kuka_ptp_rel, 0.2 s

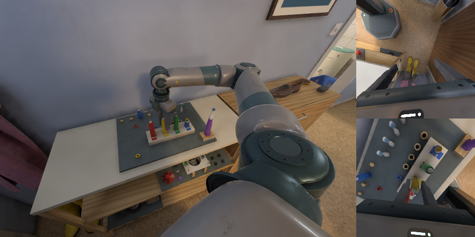R joints 76 62 -77 122 -96 94 148, 499 -334 94, 1 0 -100, -100 -1 -1, 38. L joints -17 118 17 113 114 -78 29, 470 479 256, 0 0 -100, 0 100 0, 128. Torso joints 707. Base. Head -44 44. Camera 113 -57 596, 51 -50 -70, -70 -72 0

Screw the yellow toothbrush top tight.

R: PTP_REL {A1 0.12, A2 0.03, A3 0.06, A4 -0.07, A5 0.15, A6 0.13, A7 -0.38}
R: GRIP(39.0)
